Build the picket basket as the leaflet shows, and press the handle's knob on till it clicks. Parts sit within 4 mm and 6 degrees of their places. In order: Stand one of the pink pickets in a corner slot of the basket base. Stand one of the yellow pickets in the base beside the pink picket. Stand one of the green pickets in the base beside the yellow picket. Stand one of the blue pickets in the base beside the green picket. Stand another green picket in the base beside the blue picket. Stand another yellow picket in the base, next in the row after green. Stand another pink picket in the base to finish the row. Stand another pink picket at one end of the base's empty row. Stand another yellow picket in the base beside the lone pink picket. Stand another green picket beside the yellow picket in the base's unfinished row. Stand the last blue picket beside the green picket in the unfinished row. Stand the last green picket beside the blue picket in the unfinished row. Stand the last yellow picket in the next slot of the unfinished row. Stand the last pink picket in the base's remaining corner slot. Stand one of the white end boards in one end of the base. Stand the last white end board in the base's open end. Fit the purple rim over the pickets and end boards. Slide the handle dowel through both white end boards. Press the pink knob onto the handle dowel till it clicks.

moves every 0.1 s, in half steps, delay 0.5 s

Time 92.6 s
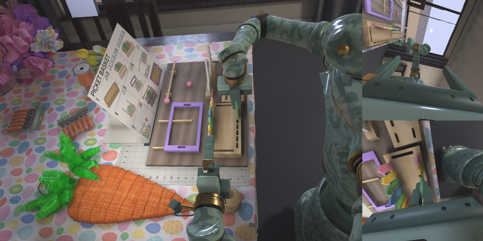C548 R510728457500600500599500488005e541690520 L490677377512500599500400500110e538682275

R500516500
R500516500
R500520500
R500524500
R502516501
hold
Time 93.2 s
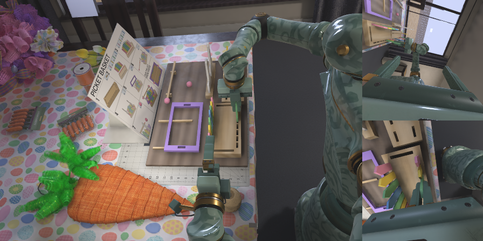C548 R510730457500600500599500489005e542691520 L490677376512500599500400500110e538682275

hold
hold
R500500500500500500519
hold
hold
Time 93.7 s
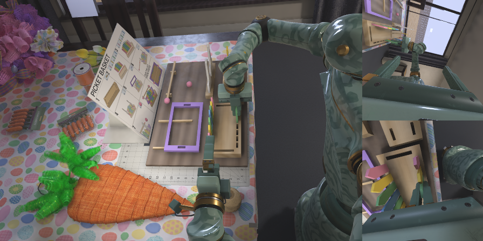C548 R510736457500600500599500489005e543694520 L490677376512500599500400500110e538682275

hold
R503484499
R502458501
R501436503
R503426505
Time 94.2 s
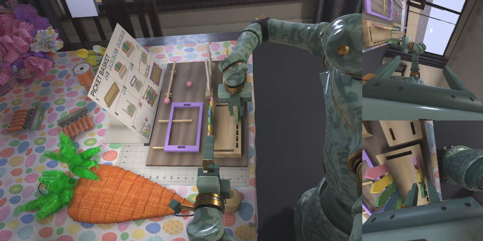C548 R510736457500600500599500489024e543694520 L490677376512500599500400500110e538682275

R504434518
R506452538
R511474561
R515490581e566492548
R518498590e577496547
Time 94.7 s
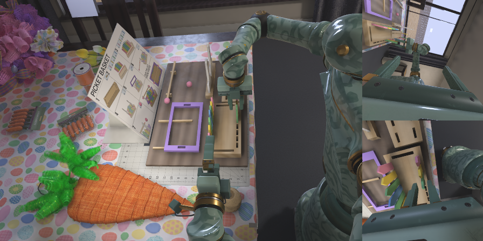C548 R510726458500600500599500489024e542689520 L490677376512500599500400500110e538682275

R519500595502502501500
R517500592
R516500590
R514506577
R510514552
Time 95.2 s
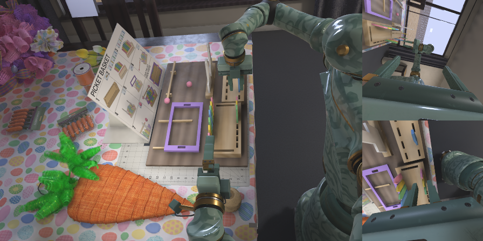C548 R513717473500600499599500489024e551682528 L490677376512500599500400500110e538682275

R506514525
R503506509
hold
R500498500
hold
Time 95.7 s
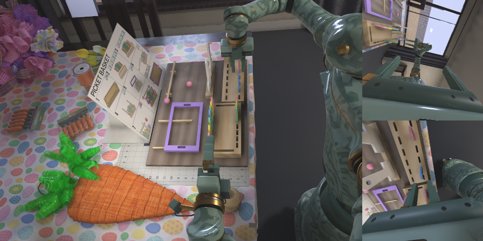C548 R517718496500600500599500488024e572679538 L490677376512500599500400500110e538682275

R501512498
R499534497
R498550499
R499556497
R501552498
R501548498
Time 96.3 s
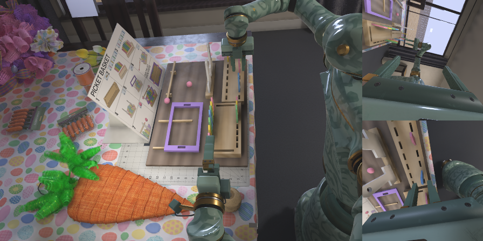C548 R518719498500600500599500488024e575679538 L490677376512500599500400500110e538682275

R500534500
hold
hold
R501498498
R501498498500500500476
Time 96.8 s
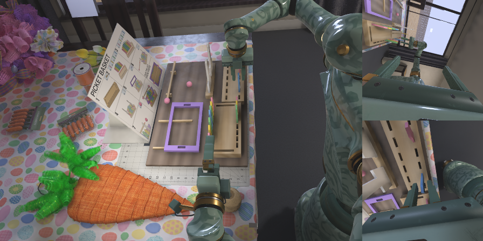C548 R517732498500600500599500488024e576683538 L490677376512500599500400500110e538682275

hold
hold
hold
hold
hold
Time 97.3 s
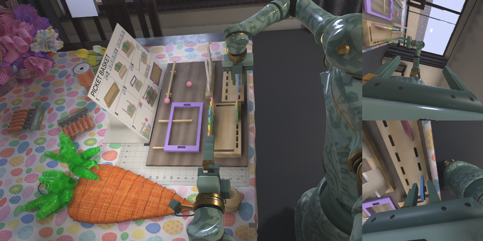C548 R517736498500600500599500488024e576684538 L490677376512500599500400500110e538682275

R502478501
R500452500
R500428500
R500414500
R500404494
R498404480
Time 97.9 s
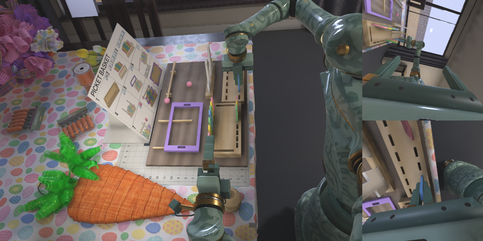C548 R517736497500600500599500488005e576684538 L490677376512500599500400500110e538682275

R494424456
R491448432
R488472411
R486488398
R485496394
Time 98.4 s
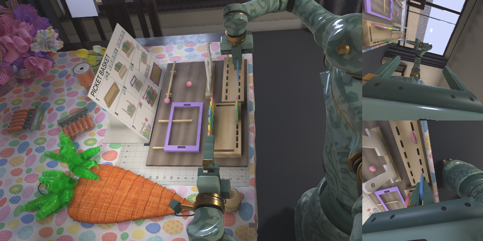C548 R517714496499600500599501488005e573679538 L490677376512500599500400500110e538682275

R485500394e415496444
R486506396
R487516401
R490536423
R494558449
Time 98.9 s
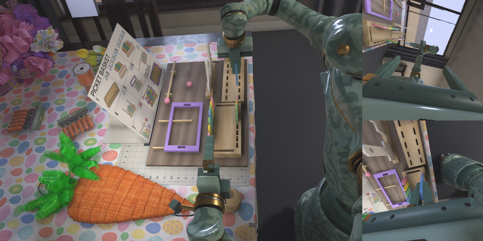C548 R513704475500600501599500488005e555674530 L490677376512500599500400500110e538682275

R498578480
R501586503
R501576511e519556513
R502554511
R503528505
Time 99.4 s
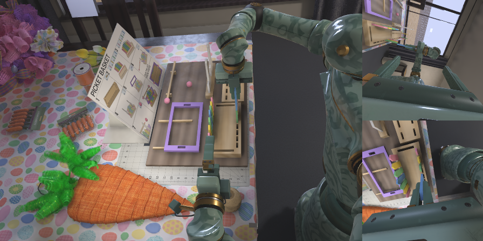C548 R510710450500600501599500488005e534676514 L490677376512500599500400500110e538682275

hold
hold
hold
R499504502500498500506
R497510501
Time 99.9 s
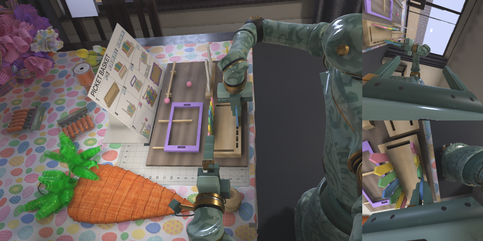C548 R510729450500600500599500489005e536690515 L490677376512500599500400500110e538682275

R498514499
R501518498
R500522500
R502522501
R502514501
hold
